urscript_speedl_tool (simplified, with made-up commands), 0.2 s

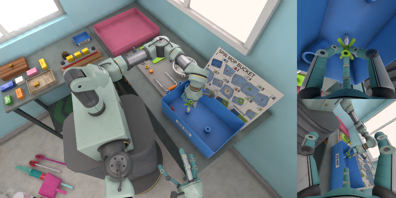R 65 693 128, -33 7 94, 87 -38 33, 142, tips 0 -82 147, 71 41 147, -71 41 147. L 180 841 468, 0 100 -1, 14 -1 -99, 18, tips 0 15 145, 15 -10 146, -16 -9 146. Base. Camera 984, -7 86 51, 100 8 0

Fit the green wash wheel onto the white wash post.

right: speedl(in_tool([0.000, 0.000, 0.000, 0.00, 0.00, 0.00]), a=5)
right: rq_move(0)
right: set_thumb([0.000, 0.000, 0.000])
right: set_index([0.000, 0.000, 0.000])
right: set_middle([0.000, 0.000, 0.000])
left: speedl(in_tool([-0.003, 0.002, 0.071, 0.45, 0.00, 0.04]), a=5)
left: rq_move(249)
left: set_thumb([0.000, 0.007, 0.005])
left: set_index([0.000, 0.000, 0.000])
left: set_middle([0.005, -0.002, -0.001])
set_base([0.000, 0.000, 0.00])
